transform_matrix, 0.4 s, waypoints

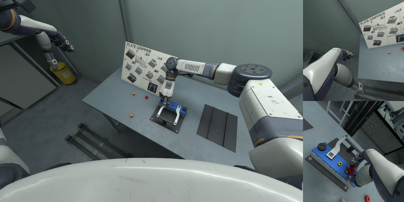R 507 -98 94, 0 1 -100, -95 31 1, 31, tips 15 24 125, 23 70 126, 6 70 125, -10 41 66, -21 39 59. L 472 337 413, 0 0 -100, -100 0 0, 96, tips 15 12 123, 21 -106 124, 4 -106 125, -13 -107 122, -28 -104 102. Camera 123 2 628, 58 1 -82, 1 -100 0
right matrix: -0.306 -0.952 -0.003 0.507 -0.952 0.306 0.006 -0.098 -0.005 0.005 -1.000 0.094; gripper: 0.031; thumb: 0.015 0.024 0.125; index: 0.023 0.070 0.126; middle: 0.006 0.070 0.125; ring: -0.010 0.041 0.066; little: -0.021 0.039 0.059
left matrix: 0.001 -1.000 -0.001 0.472 -1.000 -0.001 0.000 0.337 0.000 0.001 -1.000 0.413; gripper: 0.096; thumb: 0.015 0.012 0.123; index: 0.021 -0.106 0.124; middle: 0.004 -0.106 0.125; ring: -0.013 -0.107 0.122; little: -0.028 -0.104 0.102

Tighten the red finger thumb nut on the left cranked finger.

right matrix: -0.307 -0.952 0.001 0.507 -0.952 0.307 -0.001 -0.098 0.000 -0.001 -1.000 0.092; thumb: 0.016 0.024 0.125
left matrix: 0.001 -1.000 0.000 0.472 -1.000 -0.001 0.000 0.337 0.000 0.000 -1.000 0.413
